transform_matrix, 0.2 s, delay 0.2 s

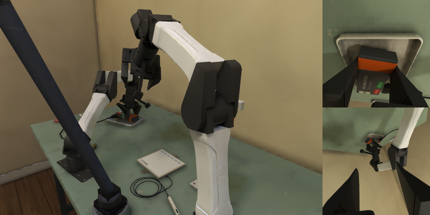R 218 102 333, 38 69 -62, -79 59 17, 75. L 515 461 32, -3 20 -98, -100 2 4, 62. Camera -274 -411 506, 73 60 -33, 64 -77 0
right matrix: -0.485 -0.790 0.376 0.218 -0.428 0.589 0.685 0.102 -0.762 0.171 -0.624 0.333; gripper: 0.075
left matrix: -0.027 -0.999 -0.034 0.515 -0.979 0.019 0.202 0.461 -0.202 0.039 -0.979 0.032; gripper: 0.062

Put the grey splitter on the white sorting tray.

right matrix: -0.485 -0.790 0.376 0.218 -0.428 0.589 0.685 0.102 -0.763 0.171 -0.623 0.333
left matrix: -0.027 -0.999 -0.035 0.514 -0.979 0.019 0.203 0.460 -0.202 0.040 -0.979 0.020; gripper: 0.052
